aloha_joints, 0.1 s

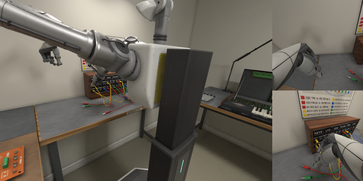R joints 106 15 -93 99 -123 88 -14, 552 136 167, 36 40 -84, 73 -68 -1, 5, tips 17 35 123, 18 66 124, 7 46 80, -11 44 71. L joints 136 108 -122 123 -98 64 -106, 499 364 339, 12 -22 -97, -89 -46 -1, 5, tips 17 -35 122, 18 -66 124, 7 -47 80, -11 -43 71. Torso joints 749. Base. Camera -347 487 451, 70 -63 -32, -65 -75 6
[2.368, 1.884, -2.126, 2.153, -1.712, 1.124, -1.845, 0.05, 0.017, -0.035, 0.122, 0.018, -0.066, 0.124, 0.007, -0.047, 0.080, -0.011, -0.043, 0.071, 1.846, 0.256, -1.624, 1.732, -2.142, 1.531, -0.244, 0.05, 0.017, 0.035, 0.123, 0.018, 0.066, 0.124, 0.007, 0.046, 0.080, -0.011, 0.044, 0.071, 0.749, 0.000, 0.000, 0.000]

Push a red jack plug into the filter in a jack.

[2.361, 1.902, -2.132, 2.141, -1.710, 1.113, -1.871, 0.05, 0.017, -0.036, 0.122, 0.018, -0.066, 0.124, 0.007, -0.047, 0.080, -0.011, -0.043, 0.071, 1.847, 0.238, -1.622, 1.711, -2.138, 1.533, -0.253, 0.05, 0.017, 0.035, 0.122, 0.018, 0.067, 0.123, 0.007, 0.046, 0.080, -0.011, 0.044, 0.072, 0.749, 0.000, -0.010, 0.001]
